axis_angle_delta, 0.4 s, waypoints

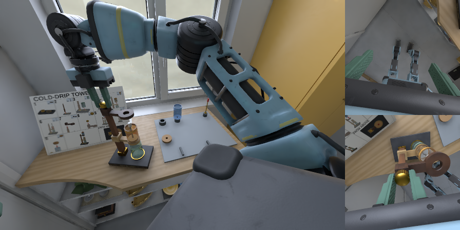R 585 -165 308, 0 -1 -100, -76 -65 0, 27. L 349 105 352, 0 0 -100, 0 -100 0, 110. Base. Head -48 36. Camera 163 -65 517, 54 -60 -59, -74 -67 0

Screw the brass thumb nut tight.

right position: 0.1 0.0 0.0; rotation: 0.00 -0.01 -1.00 52.1; gripper: 2.3
left position: 0.0 0.0 0.0
base: 0.0 0.0 0.0
